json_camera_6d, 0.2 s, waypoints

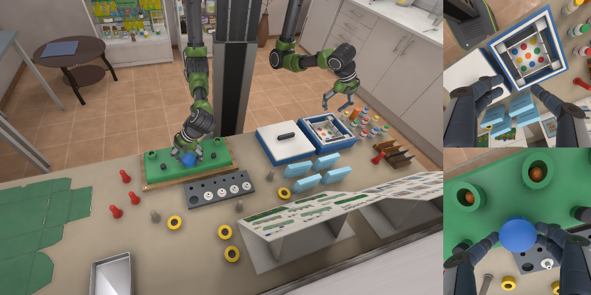R -142 51 885, -3 62 78, 100 -4 7, 58, tips 0 -37 145, 12 38 146, -12 37 146. L 508 -183 941, -4 63 78, 96 24 -15, 44, tips 0 31 145, 12 -30 147, -12 -30 147. Base. Camera 814, 4 -63 -78
{"right": {"position": [-0.142, 0.051, 0.885], "rotation": [-0.076, -0.780, 0.622, 0.997, -0.041, 0.071], "gripper": 0.058, "thumb": [0.000, -0.037, 0.145], "index": [0.012, 0.038, 0.146], "middle": [-0.012, 0.037, 0.146]}, "left": {"position": [0.508, -0.183, 0.941], "rotation": [0.283, -0.741, 0.609, 0.958, 0.244, -0.149], "gripper": 0.044, "thumb": [0.000, 0.031, 0.145], "index": [0.012, -0.030, 0.147], "middle": [-0.012, -0.030, 0.147]}, "base": [0.000, 0.000, 0.000]}

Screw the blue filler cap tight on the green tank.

{"right": {"position": [-0.141, 0.050, 0.884], "rotation": [-0.647, -0.606, 0.462, 0.761, -0.488, 0.426], "gripper": 0.059, "thumb": [0.000, -0.038, 0.145], "index": [0.012, 0.038, 0.146], "middle": [-0.012, 0.038, 0.146]}, "left": {"position": [0.508, -0.183, 0.941], "rotation": [0.284, -0.741, 0.609, 0.958, 0.244, -0.149], "gripper": 0.044, "thumb": [0.000, 0.031, 0.145], "index": [0.012, -0.031, 0.147], "middle": [-0.012, -0.031, 0.147]}, "base": [0.000, 0.000, 0.000]}
